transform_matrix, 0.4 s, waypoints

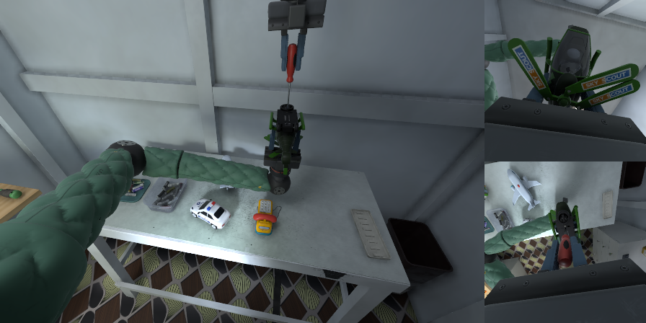R 673 -18 568, 0 -7 -100, 4 -100 7, 22. L 651 -29 398, 0 1 100, -1 100 -1, 57. Base. Head 9 39. Camera 149 14 689, 76 13 -64, 16 -99 0
right matrix: 0.999 0.042 -0.002 0.673 0.041 -0.997 -0.068 -0.018 -0.005 0.068 -0.998 0.568; gripper: 0.022
left matrix: 1.000 -0.009 -0.002 0.651 0.009 1.000 0.006 -0.029 0.002 -0.006 1.000 0.398; gripper: 0.057
base: 0.000 0.000 0.000
head: 0.164 0.681

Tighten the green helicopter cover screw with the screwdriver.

right matrix: 0.789 0.614 -0.003 0.673 0.613 -0.787 -0.068 -0.016 -0.044 0.052 -0.998 0.567; gripper: 0.000
left matrix: 1.000 -0.009 -0.002 0.651 0.009 1.000 0.007 -0.029 0.002 -0.007 1.000 0.398; gripper: 0.047
